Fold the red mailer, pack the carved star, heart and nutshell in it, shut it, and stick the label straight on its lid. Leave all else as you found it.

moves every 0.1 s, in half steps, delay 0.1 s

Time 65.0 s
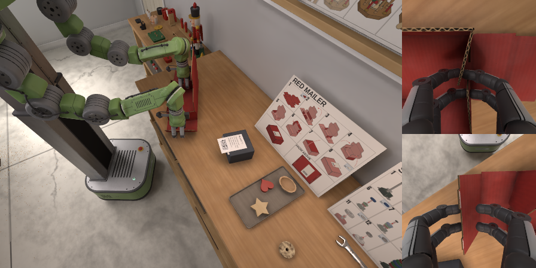C557 R465711397499600500502500600022t518481630i518519630m482520630r482481631e390659389 L469714479501600499505501600000t519494631i518480638m482492630r482508628e392659482

hold
hold
hold
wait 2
R503502498
hold
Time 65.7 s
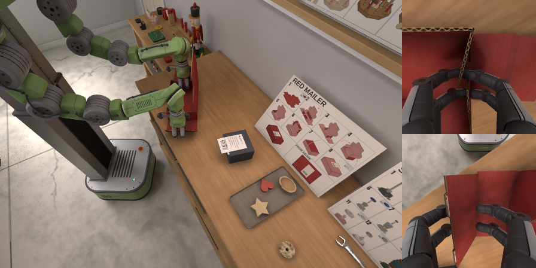C557 R465715399500600500502500600022t518481630i518519630m482520630r482481631e390660390 L469714479501600499505501600000t519494631i518480638m482492630r482508628e392659482

hold
hold
Rt500504500i500495500m500496500r500505500
hold
Rt500504500i500495500m500496500r500505500
Rt500503500i500495500m500496500r500505500
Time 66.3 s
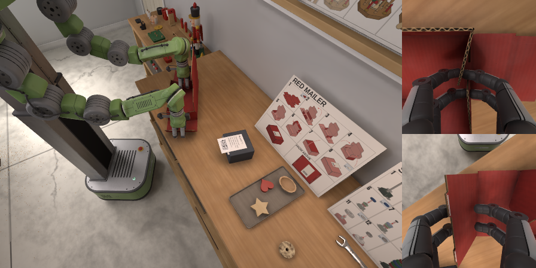C557 R465715399500600500502500600015t518484630i518515630m482517630r482485631e390660390 L469714479501600499505501600000t519494631i518480638m482492630r482508628e392659482

Rt500503500i500495500m500496500r500505500
Rt500503500i500495500m500496500r500505500
Rt500504500i500495500m500496500r500505500
Rt500504500i500500501m500496500r500499500
Rt500504500m500495500r500499499
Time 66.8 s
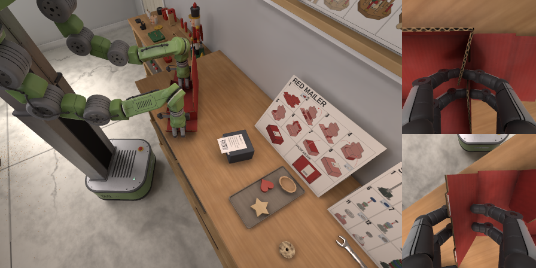C557 R465715399500600500502500600005t518489631i518510631m482511630r482490632e390660390 L469714479501600499505501600000t519494631i518480638m482492630r482508628e392659482

Rt500499500
Rt500502499i500496498m500497499r500505498
Rt500506495i500490494m500492495r500512494
Rt500511493i500485490m500487491r500517490
Rt500511492i500483489m500485490r500517489
